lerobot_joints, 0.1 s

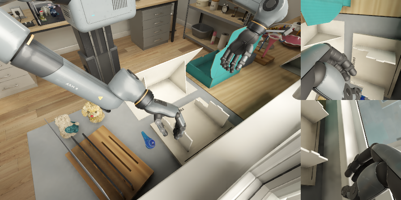R joints 89 58 -128 106 -18 -30 100, 589 -104 207, 43 -15 -89, 62 76 18, 18, tips 17 30 124, 25 64 125, 6 64 125, -14 64 121. L joints 51 66 -54 69 -70 87 -40, 590 249 299, 28 -77 -57, 63 -29 72, 24, tips 17 -26 123, 25 -67 125, 6 -67 125, -14 -67 121. Torso joints 792. Base. Camera 755 -336 665, -51 45 -73, 66 75 0
{"right_j1.pos": 89.0, "right_j2.pos": 57.8, "right_j3.pos": -127.8, "right_j4.pos": 105.9, "right_j5.pos": -18.5, "right_j6.pos": -30.2, "right_j7.pos": 100.2, "right_grip.pos": 18, "right_thumb_x.pos": 16.7, "right_thumb_y.pos": 30.0, "right_thumb_z.pos": 123.7, "right_index_x.pos": 25.0, "right_index_y.pos": 63.9, "right_index_z.pos": 124.6, "right_middle_x.pos": 5.6, "right_middle_y.pos": 64.4, "right_middle_z.pos": 124.7, "right_ring_x.pos": -14.1, "right_ring_y.pos": 64.1, "right_ring_z.pos": 120.7, "left_j1.pos": 51.3, "left_j2.pos": 66.1, "left_j3.pos": -53.6, "left_j4.pos": 68.8, "left_j5.pos": -69.9, "left_j6.pos": 87.1, "left_j7.pos": -40.5, "left_grip.pos": 25, "left_thumb_x.pos": 16.9, "left_thumb_y.pos": -26.1, "left_thumb_z.pos": 123.5, "left_index_x.pos": 25.3, "left_index_y.pos": -67.1, "left_index_z.pos": 124.7, "left_middle_x.pos": 5.6, "left_middle_y.pos": -66.8, "left_middle_z.pos": 124.5, "left_ring_x.pos": -14.4, "left_ring_y.pos": -67.2, "left_ring_z.pos": 120.8, "t1.pos": 792.3, "forward.pos": 0.0, "left.pos": 0.0, "turn_left.pos": 0.0}

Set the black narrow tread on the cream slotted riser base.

{"right_j1.pos": 87.1, "right_j2.pos": 60.2, "right_j3.pos": -125.6, "right_j4.pos": 108.7, "right_j5.pos": -10.9, "right_j6.pos": -36.6, "right_j7.pos": 97.4, "right_grip.pos": 19, "right_thumb_x.pos": 16.3, "right_thumb_y.pos": 29.9, "right_thumb_z.pos": 123.3, "right_index_x.pos": 25.6, "right_index_y.pos": 64.1, "right_index_z.pos": 124.7, "right_middle_x.pos": 5.6, "right_middle_y.pos": 64.0, "right_middle_z.pos": 124.0, "right_ring_x.pos": -14.2, "right_ring_y.pos": 64.0, "right_ring_z.pos": 120.8, "left_j1.pos": 51.3, "left_j2.pos": 66.1, "left_j3.pos": -53.6, "left_j4.pos": 68.8, "left_j5.pos": -70.0, "left_j6.pos": 87.1, "left_j7.pos": -40.5, "left_grip.pos": 26, "left_thumb_x.pos": 16.9, "left_thumb_y.pos": -25.8, "left_thumb_z.pos": 123.5, "left_index_x.pos": 25.3, "left_index_y.pos": -67.4, "left_index_z.pos": 124.7, "left_middle_x.pos": 5.6, "left_middle_y.pos": -66.5, "left_middle_z.pos": 124.3, "left_ring_x.pos": -14.4, "left_ring_y.pos": -66.4, "left_ring_z.pos": 120.7, "t1.pos": 793.3, "forward.pos": 0.0, "left.pos": 0.0, "turn_left.pos": 0.0}
